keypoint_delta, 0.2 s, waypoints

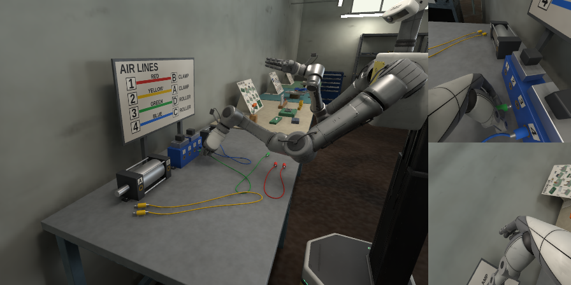R 325 33 1385, -94 -17 -29, -28 -3 96, 104, tips 9 -10 133, 25 112 135, 7 113 135, -11 113 131. L -51 448 1082, -40 76 51, 36 -38 85, 2, tips 18 -38 122, 19 -62 123, 7 -49 67, -11 -47 60. Base. Camera 490, 0 35 94, 100 -1 0

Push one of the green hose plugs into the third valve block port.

R500500500499500500499500500r500500500 L487500507496502494500498502t501487495i503514493m500500500r500500500 B500500500
